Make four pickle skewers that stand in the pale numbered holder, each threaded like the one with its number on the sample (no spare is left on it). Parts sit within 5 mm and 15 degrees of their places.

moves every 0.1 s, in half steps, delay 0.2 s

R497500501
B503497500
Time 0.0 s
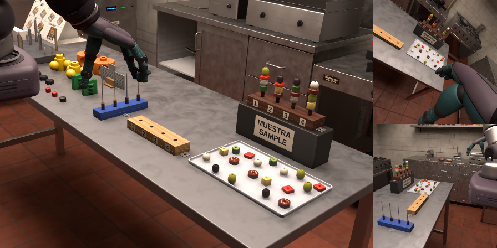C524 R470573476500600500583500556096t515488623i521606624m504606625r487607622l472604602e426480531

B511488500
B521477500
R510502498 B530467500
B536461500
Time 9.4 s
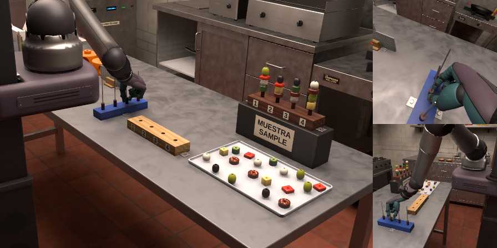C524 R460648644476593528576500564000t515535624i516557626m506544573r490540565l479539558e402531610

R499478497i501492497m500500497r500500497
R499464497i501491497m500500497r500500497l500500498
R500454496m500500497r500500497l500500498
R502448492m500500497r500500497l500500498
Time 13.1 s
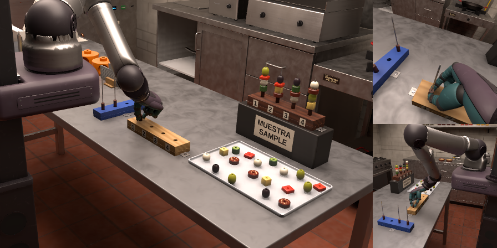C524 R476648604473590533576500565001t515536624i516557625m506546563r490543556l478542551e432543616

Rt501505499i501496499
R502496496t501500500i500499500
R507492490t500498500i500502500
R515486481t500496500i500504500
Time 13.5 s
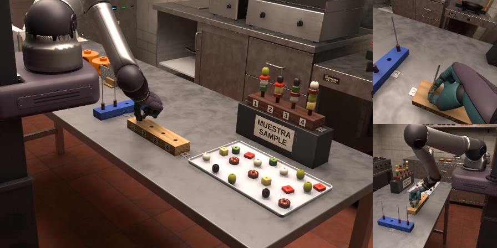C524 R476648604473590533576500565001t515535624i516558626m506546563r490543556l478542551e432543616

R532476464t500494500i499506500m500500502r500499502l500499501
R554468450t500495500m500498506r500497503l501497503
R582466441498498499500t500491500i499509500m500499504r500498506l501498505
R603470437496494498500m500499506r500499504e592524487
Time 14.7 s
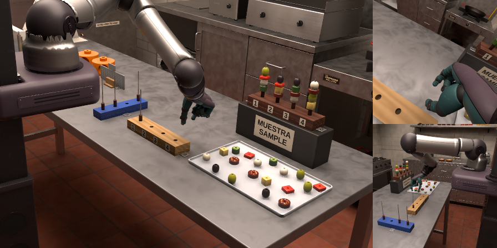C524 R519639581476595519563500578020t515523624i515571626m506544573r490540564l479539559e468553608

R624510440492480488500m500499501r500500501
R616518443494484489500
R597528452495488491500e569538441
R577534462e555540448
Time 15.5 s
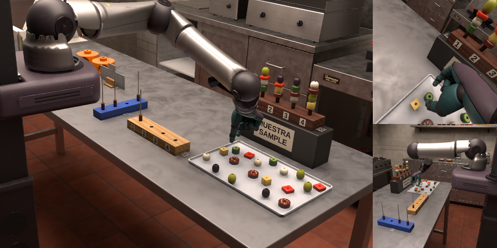C524 R550646566481598510550501587019t515523624i515571626m507543574r490540566l479539560e489565591

hold
hold
hold
hold
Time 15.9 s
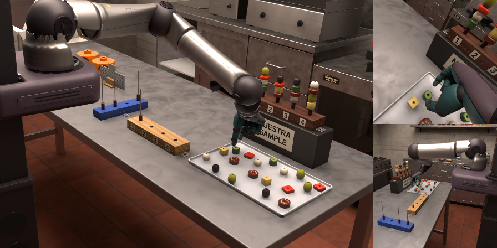C524 R550647566482598510550500587019t515523624i515571626m507543574r490540566l479539560e490565591

hold
hold
R498498499
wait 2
R498508499
R496518498
R496528498
R498532499
R498532499
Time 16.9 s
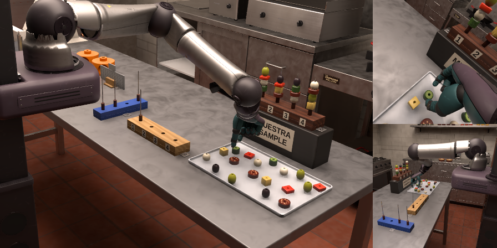C524 R550650566482598510550500587019t515523624i515571626m507543574r490540566l479539560e490566590

R498528499t500505500i500493500
R498520499
R498512499t500505500i500493500
R498506499t500505500i501493500
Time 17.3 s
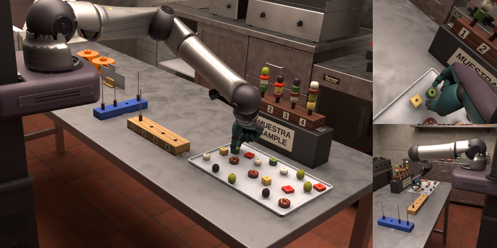C524 R550654566482598510550500587013t515526625i515566626m507543574r490540566l479539560e490569590

Rt500505500i501493500
Rt500502500i500496499
Rt501506498i501492497m500500498r500500499l500500499
Rt501509497i502490496m500500497r500500497l501500497
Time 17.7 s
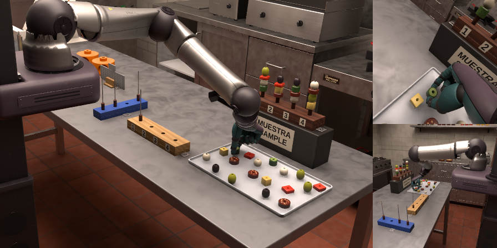C524 R550655566482598510550500587009t515528625i515562627m507543574r490540566l479539560e490569589

Rm500500497
R498490499t500511497i501490497m500500497r500500497l501501497e499500502
R498476499t500510498m500500497r500500497l501500497e498494504
R493452501m500500497e492480512
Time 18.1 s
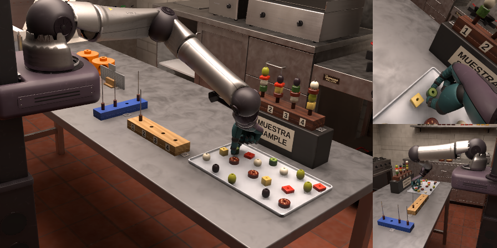C524 R550655566482598510550500587008t515529624i516561625m507543571r490540563l479539557e490569589

R484434506m500500497r500500497l500500498e484468521
R461428517500502500500e465456539
R435428532500504500500m500500497r500501497l500501498e445452554
R409434546500508500500e421446572
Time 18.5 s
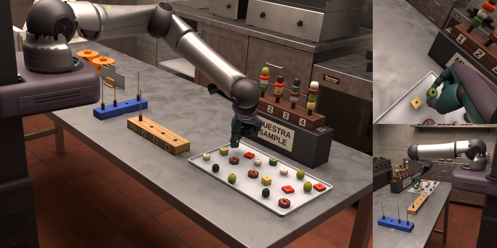C524 R548647567482598510550500587009t515529625i515561625m507544568r490540559l479539554e488565593

R392440554500514500500m500500497l500501498e399440577
R379444559502518501500r499501498e384438575
R374446559501520503500e371436571
R373450561501522503500m500501498r499501499l500501499e360438561
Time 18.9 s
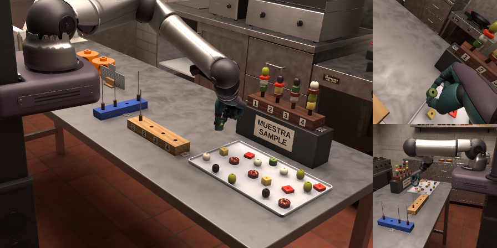C524 R533636576484598511556500583009t515529625i515561625m507544564r490541557l479541552e473555605

R373450561499522502500e347436551
R373452561499522502500e331434542
R372454558500522500500e324432525
R372456558500522500500e311430508
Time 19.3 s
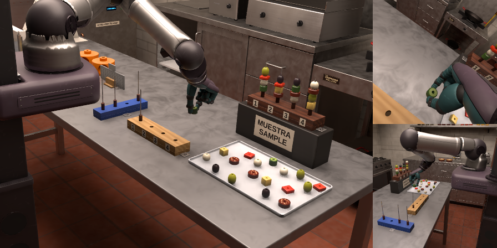C524 R513629586485598513565500576009t515529625i515561625m507545563r490542556l478541551e449545614

R372458558500520500500e303428489
R377462558500518500500e304430467
R383466554501514503500e315436453
R397476547e340448446
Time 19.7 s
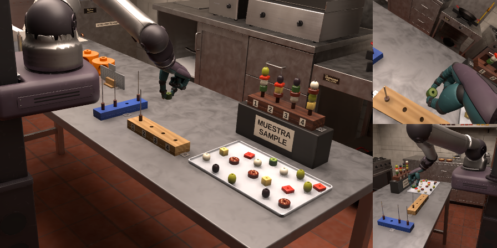C524 R493622596487598515574500568009t515529625i515561625m507545562r490542556l478541551e419534614

R414486540e372462448
R437496528500502500500e407476458
R459500518
R476502509
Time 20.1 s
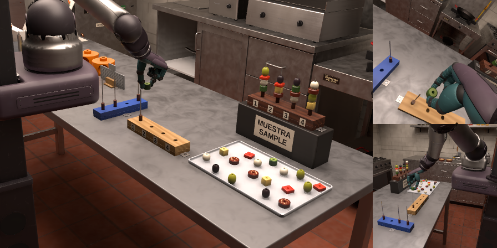C524 R478619604486598516576500565009t515529625i515561625m507545562r490542556l478541551e396527606

hold
R496500500
hold
hold
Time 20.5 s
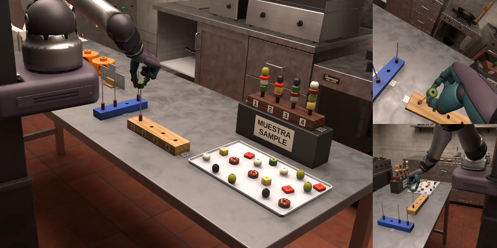C524 R475619605487598516577500564009t515529625i515561625m507545562r490542556l478541551e392526604

hold
R503500499
R503504499
R503508499
R503512499
R501516498
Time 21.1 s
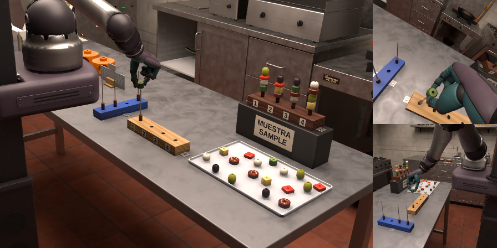C524 R475620605487598516576500564009t515529625i515561625m507545562r490542556l478541551e393527605

R501520498
R499530497
R501542498
R499556497t501510498i501491498r500501500
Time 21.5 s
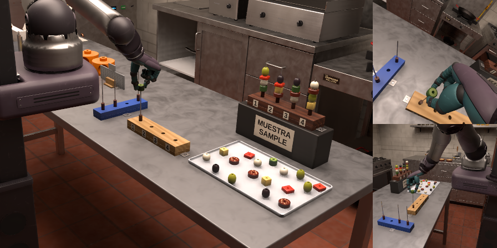C524 R475622606487598516577500564009t515529625i515561625m507545562r490542556l478541551e393530606

R501566498
R500570496
R500568496
R500560496
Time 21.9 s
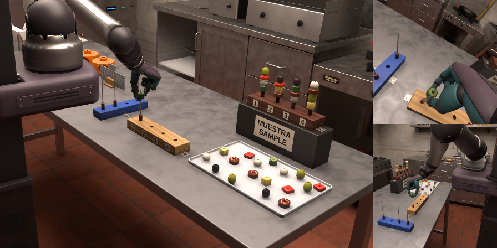C524 R475631606487598516576500564009t515529625i515562626m507545562r490543556l478542551e395539610

R499550497
R501536498
R501524498
hold
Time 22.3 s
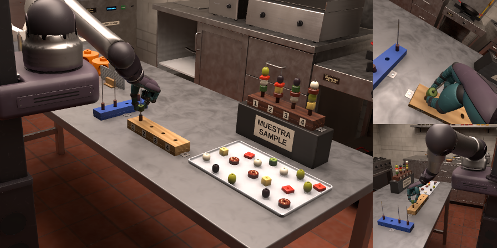C524 R475641606486598516576500565009t515529625i515562626m507545562r490543556l478541551e397548612

R500506496
hold
hold
hold
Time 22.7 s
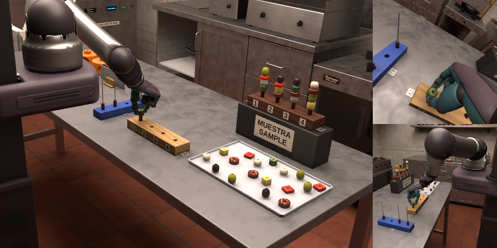C524 R475643606487598516576500564009t516529625i515562626m507545562r490543556l478541551e397549612

R501500498t500507498i501492498
R501498498t500502499i500497499
R506494492t500499500i500501500
R514488480t500497500i500503500
R531478461t500495500i499505500
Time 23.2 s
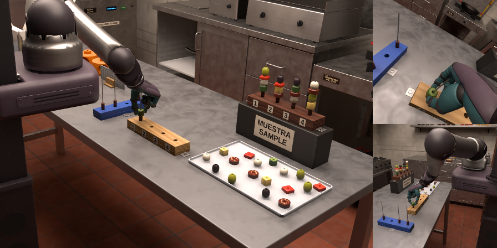C524 R476643605487598516576500564010t516528625i515563626m507545562r490543556l478541551e397549612

R548470443t500492500i500509499m500499505r500499502l500500503
R570470424t500497500i500506499m500499504r500498506l500499503
R587478410m499499507r500499504l501498506e636550529
R599488400m499500506l500499503e664562522
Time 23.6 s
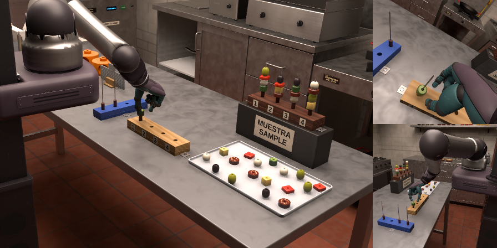C524 R482639598487598516576500564020t515522625i515570625m507544566r490541559l478541553e407551615

R603498395m500500506r500500502e674572509
R602502393m500500502l500500502e680570490
R603508391i500499500m500500502r500500502e678564476
R603510391m500500502r500500502
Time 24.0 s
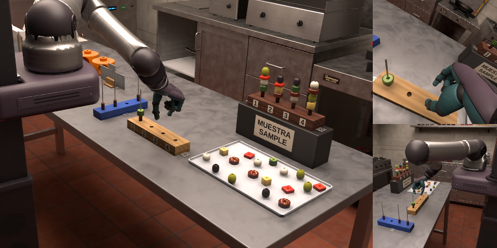C524 R498638583487598516576500565019t516523625i515571625m506543572r490541562l478540556e434562618

R602514393r500500502l501500502e677522445
R600516396r500500502
R593520402e650502428
R579526415r500499501l500499501e624494431
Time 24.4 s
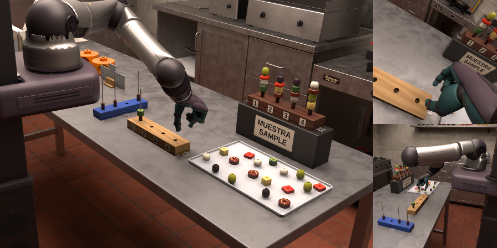C524 R515640566486598516576500565019t516523625i515571625m506543574r490541565l479540559e462567610

R561530433r500499501
R540530457
R522526475
R510518487
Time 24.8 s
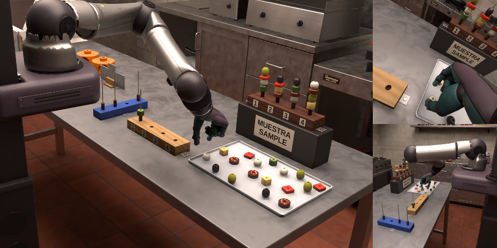C524 R526645555486598516576500565019t516523625i515571625m506543574r490540566l478539560e479568600

hold
hold
hold
hold
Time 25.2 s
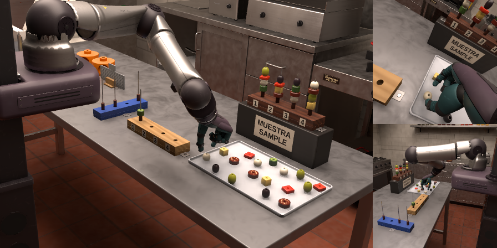C524 R527647553487598516576500564019t516523625i515571625m506543574r490540566l478539560e480569599

R498508499
R498518499
R498528499
R499532497
R499532497
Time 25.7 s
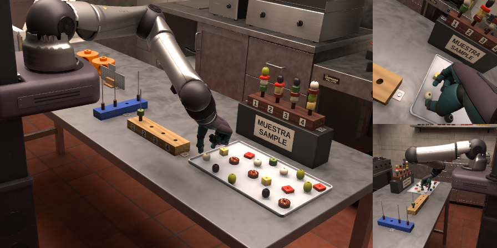C524 R527649553487598516576500564019t516523625i515571625m506543574r490540566l478539560e481570598

R499528497t500506500i500496500
R499520497
R498514499i500496500
Rt499505500i500496500
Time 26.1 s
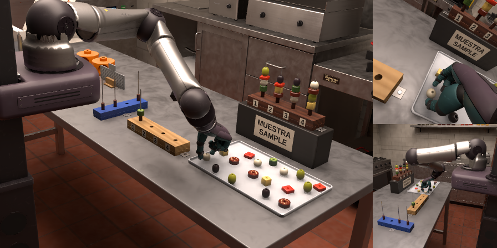C524 R527654553486598516576500564013t516527625i515568625m506543574r490540566l478539560e481572598

Rt499505500i500496500
Ri500496500
Rt500502499i500499499
Rt501506498i501495498m500500499r500500499l501501499
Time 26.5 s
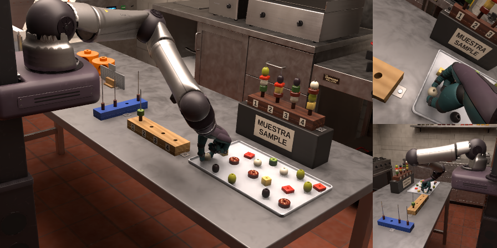C524 R527655553487598516576500564008t515531625i515565626m506543574r490540566l478539560e481572598

R501498498t501509497i501491497m500500497r500500497l501500497
R501488498i501492498l501500497e496500505
R498474499m500500497r500500497l501500497
R494452504m500500497r500500497l501500497
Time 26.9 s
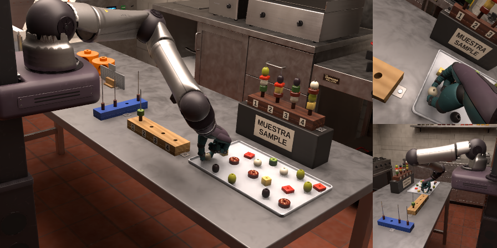C524 R527655553487598516576500564006t515532624i515564625m507543572r490540564l479539558e481572598

R486434511m500500497
R467424529t500507498i501492498m500500497r500500497l500500498e459452536
R447426548e432448552
R426430570m500500497r500501497l500500498e402442565
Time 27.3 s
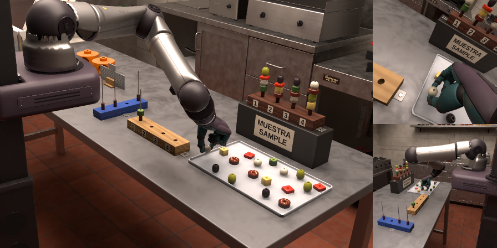C524 R525646555487598516577500564006t515532624i515564625m507543568r490540560l479539555e478567601

R413434584
R406438591m500500497r500501498l500501498e361430564
R400440593e346430553
R399442595e328424544
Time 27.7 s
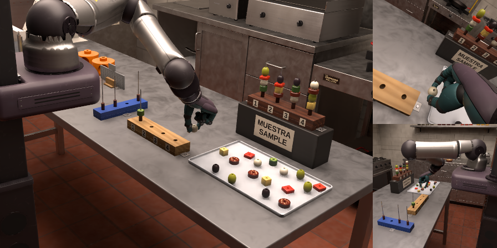C524 R513635568487598516577500564006t515532624i515564625m507543565r490541558l479539553e461557611

R399444595t501507498m500501499r500501499l500501499e318422527
R399446595e306420510
R398450594e301420488
R400454593m500501499r499502499l500501500e299422468
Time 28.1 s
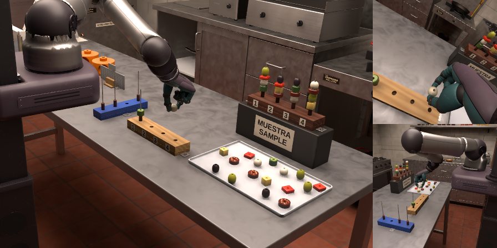C524 R497626583487598516577500564007t515532624i515564625m507544563r490541556l478541551e433545617

R405460588e309428450
R416470578
R431480565
R448492547
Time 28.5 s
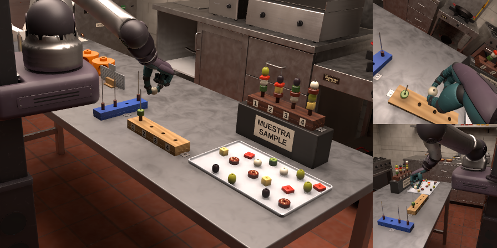C524 R482620598487598516576500564007t515532624i515564625m507545562r490543556l478542551e403534611

R464498530
R479502517
hold
hold
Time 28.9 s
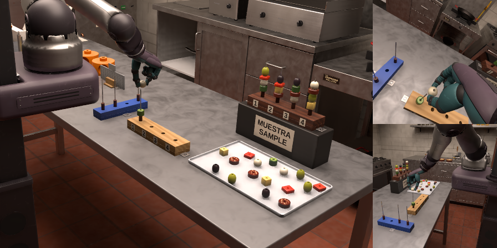C524 R475619605487598516577500564007t515532624i515564625m507545562r490543556l478542551e391530605

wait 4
R502498496
hold
R503500497
R502500496
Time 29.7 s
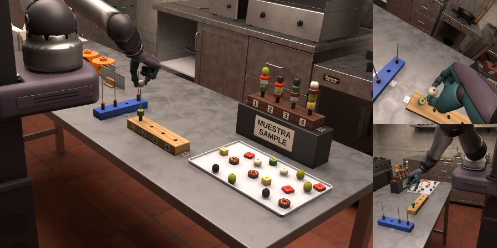C524 R475619605487598516576500564007t515532624i515564625m507545562r490543556l478542551e390530605

hold
hold
R499502497
R497504497
R497508497
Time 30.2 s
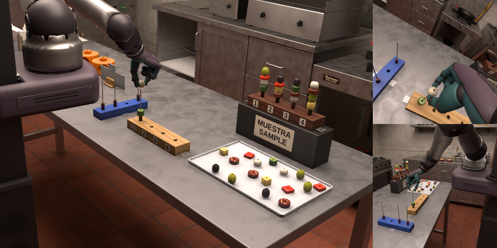C524 R475619605487598516576500564007t515532624i515564625m507545562r490543556l478542551e391530605

R497512497
R499518497
R499522497
R501534498
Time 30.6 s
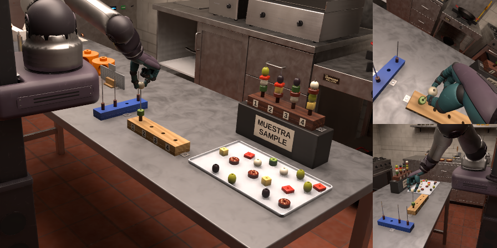C524 R475621605487598516576500564007t515532624i515564625m507545562r490543556l478542551e391532606

R500548496
R502560496
R499566497
R501562498
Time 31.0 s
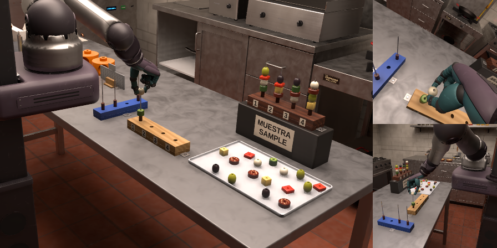C524 R475628605487598516576500564007t515532624i515564625m507545562r490543556l478542551e392538608

R499552497
R499538497
R499526497
hold
